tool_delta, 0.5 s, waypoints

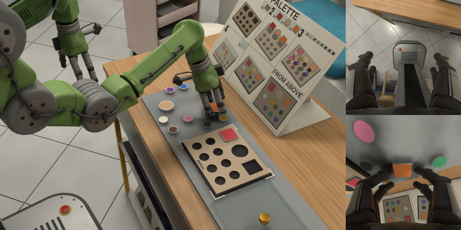R 118 773 857, 34 94 0, 0 0 100, 46, tips 18 -30 147, 18 32 147, -18 30 146, -18 -30 146. L -283 693 905, 0 100 0, 55 0 -84, 126, tips 18 74 147, 18 -74 147, -18 -74 147, -18 74 147. Base. Camera 803, -1 69 72, 100 2 0

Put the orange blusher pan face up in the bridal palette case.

R500500500500500500477t500506500i500494499m500495500r500505500 L500500500 B500500500
